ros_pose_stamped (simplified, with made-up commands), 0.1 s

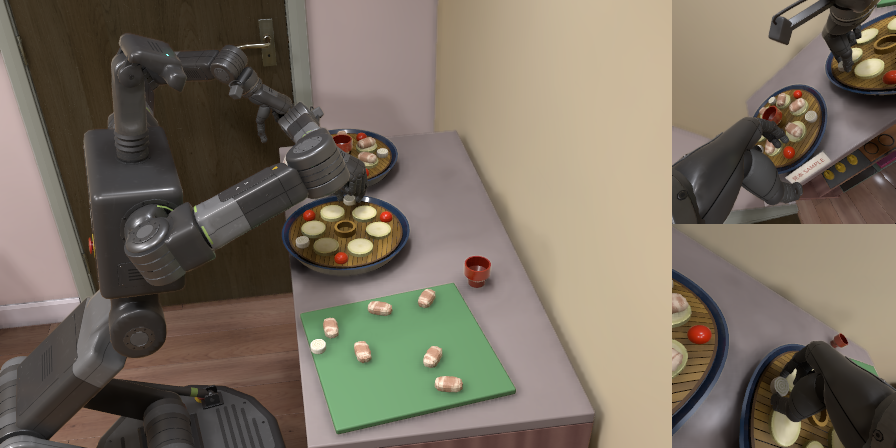R 502 49 64, -1 0 -100, 88 -48 0, 14, tips 15 26 124, 15 67 125, 6 44 69, -10 41 62, -22 40 56. L 402 297 117, -1 0 -100, -97 26 0, 62, tips 15 -8 124, 24 -85 126, 6 -86 126, -10 -40 66, -22 -39 60. Base. Camera 54 -1394 1063, 22 78 -58, 95 -31 -5
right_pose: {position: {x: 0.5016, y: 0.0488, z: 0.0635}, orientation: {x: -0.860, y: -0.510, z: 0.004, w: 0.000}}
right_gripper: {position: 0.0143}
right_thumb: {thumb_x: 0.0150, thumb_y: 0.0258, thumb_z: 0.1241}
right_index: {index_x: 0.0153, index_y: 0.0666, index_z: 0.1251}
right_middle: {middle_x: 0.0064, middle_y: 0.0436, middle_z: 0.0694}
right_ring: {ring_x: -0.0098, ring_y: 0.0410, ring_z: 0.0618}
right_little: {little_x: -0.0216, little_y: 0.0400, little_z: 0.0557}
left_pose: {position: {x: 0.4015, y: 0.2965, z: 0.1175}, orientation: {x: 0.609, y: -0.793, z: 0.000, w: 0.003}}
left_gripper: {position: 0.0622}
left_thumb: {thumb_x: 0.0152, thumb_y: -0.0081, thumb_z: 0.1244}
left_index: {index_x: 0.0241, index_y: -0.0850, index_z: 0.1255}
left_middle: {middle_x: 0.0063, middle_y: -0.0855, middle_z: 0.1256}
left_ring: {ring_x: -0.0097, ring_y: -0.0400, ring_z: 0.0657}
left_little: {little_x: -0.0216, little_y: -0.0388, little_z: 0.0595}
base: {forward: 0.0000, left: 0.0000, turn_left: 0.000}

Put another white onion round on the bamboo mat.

right_pose: {position: {x: 0.5028, y: 0.0559, z: 0.0513}, orientation: {x: -0.857, y: -0.516, z: 0.002, w: -0.002}}
right_gripper: {position: 0.0000}
right_thumb: {thumb_x: 0.0150, thumb_y: 0.0277, thumb_z: 0.1237}
right_index: {index_x: 0.0155, index_y: 0.0639, index_z: 0.1244}
right_middle: {middle_x: 0.0063, middle_y: 0.0435, middle_z: 0.0700}
right_ring: {ring_x: -0.0099, ring_y: 0.0411, ring_z: 0.0621}
right_little: {little_x: -0.0213, little_y: 0.0391, little_z: 0.0564}
left_pose: {position: {x: 0.4016, y: 0.2961, z: 0.1176}, orientation: {x: 0.609, y: -0.793, z: -0.001, w: 0.002}}
left_gripper: {position: 0.0624}
left_thumb: {thumb_x: 0.0154, thumb_y: -0.0073, thumb_z: 0.1244}
left_index: {index_x: 0.0240, index_y: -0.0852, index_z: 0.1255}
left_middle: {middle_x: 0.0063, middle_y: -0.0857, middle_z: 0.1256}
left_ring: {ring_x: -0.0097, ring_y: -0.0401, ring_z: 0.0658}
left_little: {little_x: -0.0211, little_y: -0.0391, little_z: 0.0596}
